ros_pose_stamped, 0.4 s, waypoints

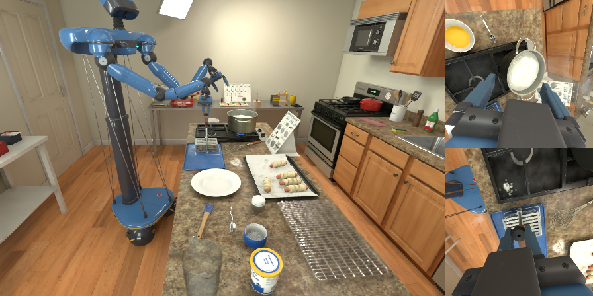R 595 114 1150, 0 0 -100, 92 39 0, 26. L 607 439 1292, 49 21 -85, 87 -3 50, 94. Base. Camera 1213 -1338 1601, -29 86 -42, 94 33 2
right_pose: {position: {x: 0.5945, y: 0.1137, z: 1.1505}, orientation: {x: -0.552, y: -0.834, z: 0.002, w: 0.000}}
right_gripper: {position: 0.0257}
left_pose: {position: {x: 0.6068, y: 0.4386, z: 1.2918}, orientation: {x: 0.670, y: 0.688, z: 0.256, w: 0.108}}
left_gripper: {position: 0.0940}
base: {forward: 0.0000, left: 0.0000, turn_left: 0.000}

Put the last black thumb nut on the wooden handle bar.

right_pose: {position: {x: 0.6003, y: 0.1034, z: 1.1499}, orientation: {x: -0.553, y: -0.833, z: 0.001, w: 0.000}}
right_gripper: {position: 0.0150}
left_pose: {position: {x: 0.6067, y: 0.4388, z: 1.2918}, orientation: {x: 0.670, y: 0.688, z: 0.256, w: 0.108}}
base: {forward: 0.0000, left: -0.0001, turn_left: 0.000}
